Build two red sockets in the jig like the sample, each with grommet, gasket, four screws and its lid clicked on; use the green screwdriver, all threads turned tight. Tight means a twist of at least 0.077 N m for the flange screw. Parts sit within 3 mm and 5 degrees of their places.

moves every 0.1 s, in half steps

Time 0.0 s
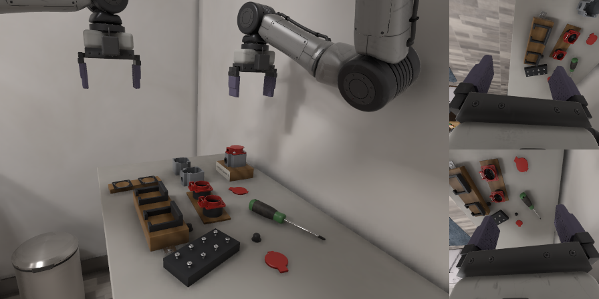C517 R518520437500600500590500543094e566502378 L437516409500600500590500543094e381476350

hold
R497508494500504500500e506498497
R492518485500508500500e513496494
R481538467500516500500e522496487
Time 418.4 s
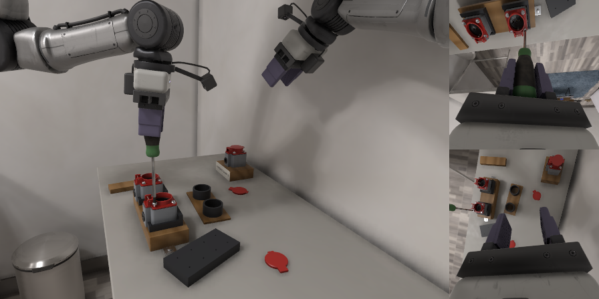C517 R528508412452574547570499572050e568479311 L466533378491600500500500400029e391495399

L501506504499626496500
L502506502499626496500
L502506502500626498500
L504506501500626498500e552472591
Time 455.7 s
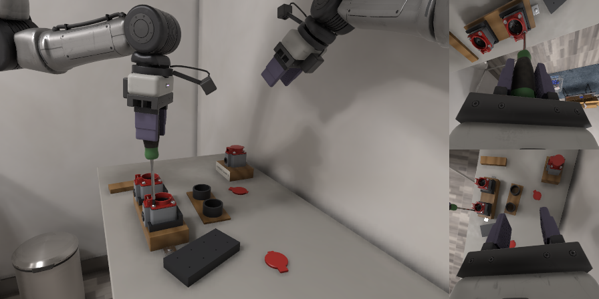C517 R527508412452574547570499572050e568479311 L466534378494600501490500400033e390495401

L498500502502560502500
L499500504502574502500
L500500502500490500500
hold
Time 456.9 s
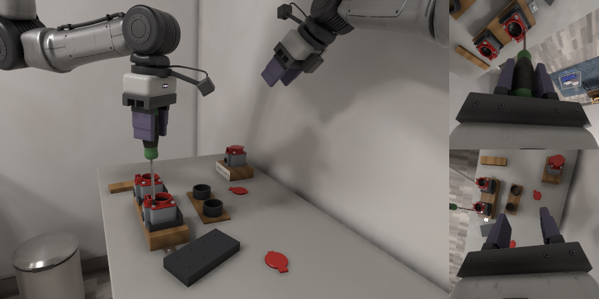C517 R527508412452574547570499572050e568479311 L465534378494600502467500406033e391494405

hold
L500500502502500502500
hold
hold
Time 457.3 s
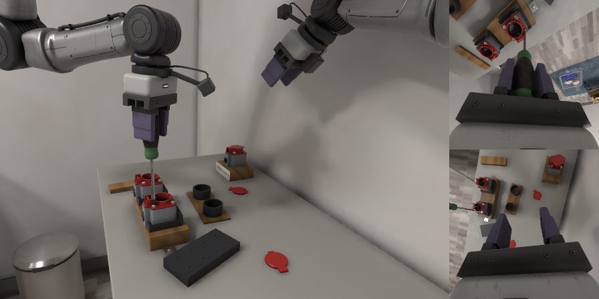C517 R527508412452574547570499572050e568479311 L465534378494600502467500406033e392494405

L500500502502528500500
L500500502502556500500
L501500504502570500500
L500500500502482500500
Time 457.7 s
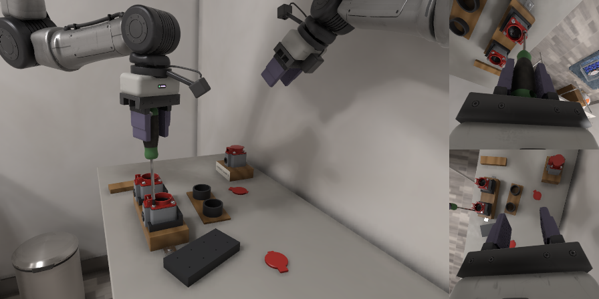C517 R527508412452574547570499572050e568479311 L465534378495600503442500418033e394493411

hold
L498500498502478500500
hold
hold
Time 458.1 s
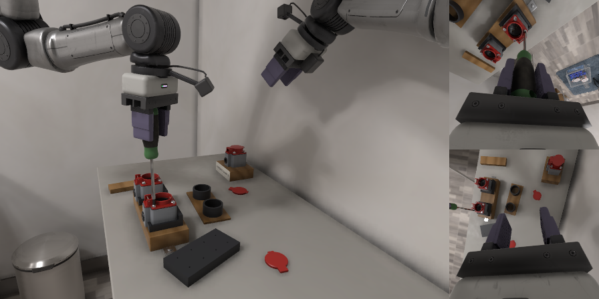C517 R527508412452574547570499572050e568479311 L465534378494600502458500409033e392494407

L500500500502512502500
L500500502500522502500
L500500502500518502500
R498500500
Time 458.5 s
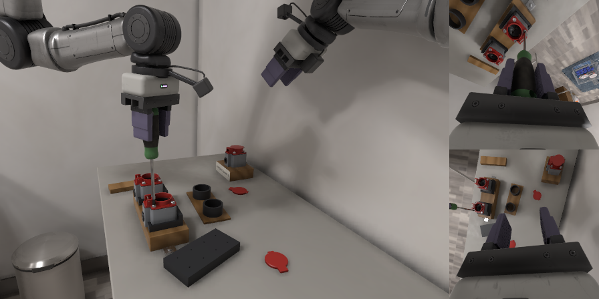C517 R527508412452574547570499572050e568479311 L466534378494600503450499413033e393494409

hold
hold
hold
L500494502502498502500
L500486502502490502500
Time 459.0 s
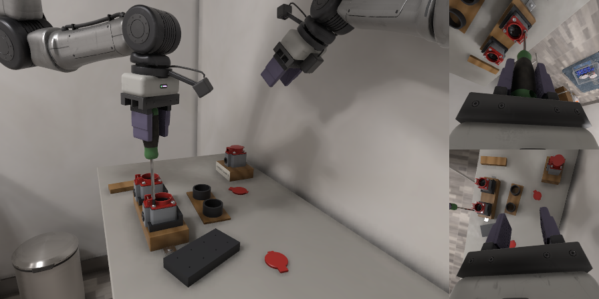C517 R527508412452574547570499572050e568479311 L466534378494600503451500413033e393494409

L500486500500478500500
L500492498500466500500
L498496498500454500500
L500496498500440500500
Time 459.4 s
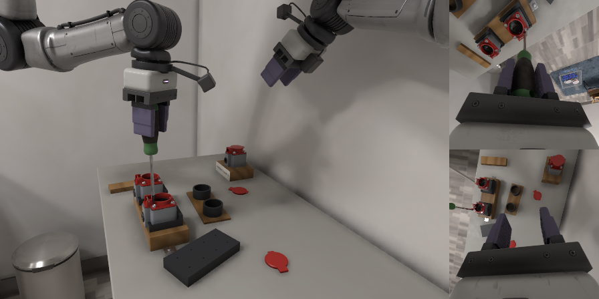C517 R527508412452574547570500572050e568479311 L465532378493600502472500404033e392495404

L500498498500418498500e481506440
L501498496500400500500
L501500496500390500500
L501500496500386500500
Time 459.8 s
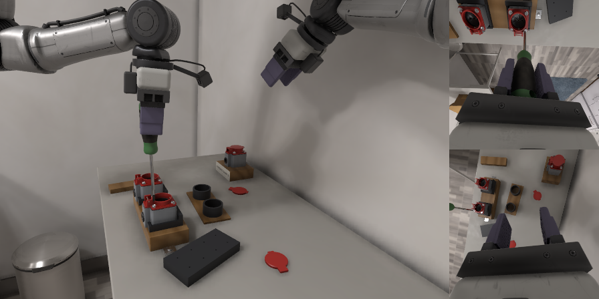C517 R527508412452574547570500572050e568479311 L466532378494600497539499408033e388496388

L500500498502386500500
L502500500502388500500e494488404
L504500499500388500500
L504500499500388500500
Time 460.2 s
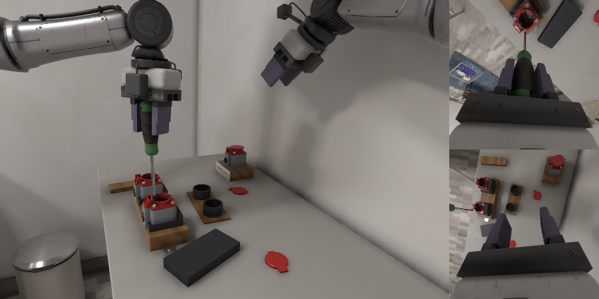C517 R527508412452574547570499572050e568479311 L466532378498600493594500466033e387494367

L502500498500388500500e513476399
L502500500502388500500
L504498501502386500500
L504498501500386500500e537460399
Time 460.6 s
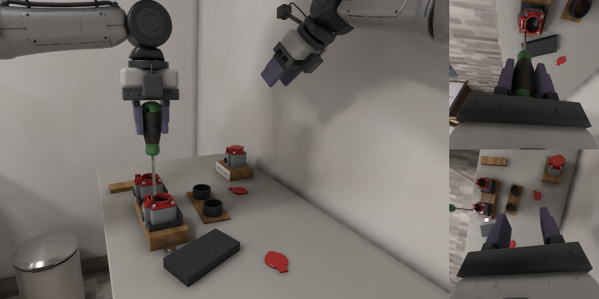C517 R527508412452574547570500572050e568479311 L466532378503600494589500546033e391487345

L504500501500388500500
L503500504502388500500e553450409
L502500502500388500500
L500500502500396500500e554452431
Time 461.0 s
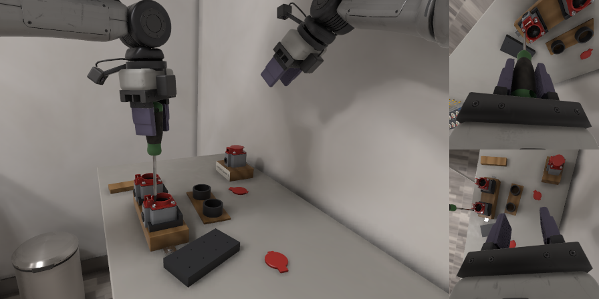C517 R527508412452574547570500572050e568479311 L467532378507600498527500596033e402477326

L500498500500432500500e529474465
L500498500
hold
hold
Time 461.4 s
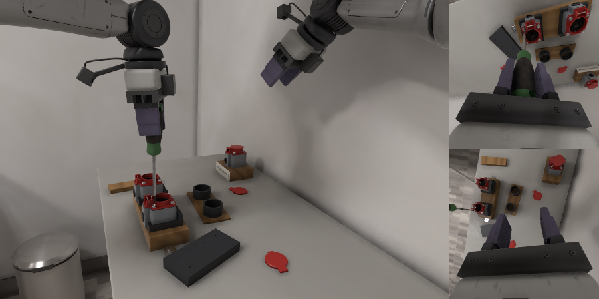C517 R527508412452574547570500572050e568479311 L467532378507600500497500600033e406474321

L502500498500500502500
L501500496
hold
hold
